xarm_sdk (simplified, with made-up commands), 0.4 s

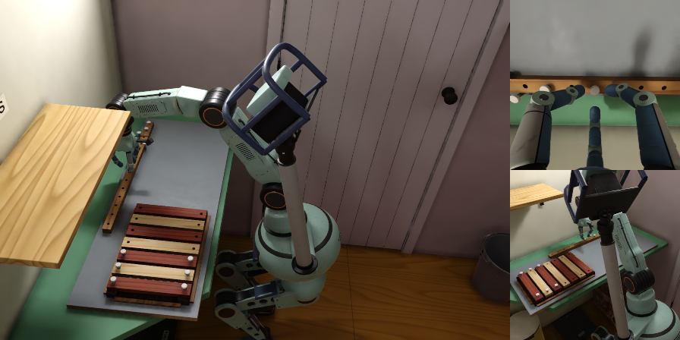R 525 -129 77, 0 0 -100, 58 81 0, 36, tips 0 -26 146, 23 13 147, -22 13 146. Base. Camera 182 1256 1262, -7 -76 -65, -100 3 6
arm.set_servo_cartesian([525.5, -128.8, 76.6, -179.9, -0.1, 144.6])
arm.set_gripper_position(216)
arm.move_thumb(0.0, -25.9, 146.1)
arm.move_index(22.8, 13.2, 146.6)
arm.move_middle(-22.3, 12.9, 146.2)
base.move(0.0, 0.0, 0.0)

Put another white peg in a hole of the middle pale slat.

arm.set_servo_cartesian([524.8, -127.4, 63.5, -179.8, -0.1, 144.5])
arm.set_gripper_position(169)
arm.move_thumb(0.0, -21.9, 146.1)
arm.move_index(18.8, 11.2, 146.6)
arm.move_middle(-19.3, 10.9, 146.2)
base.move(-0.2, 0.0, 0.0)
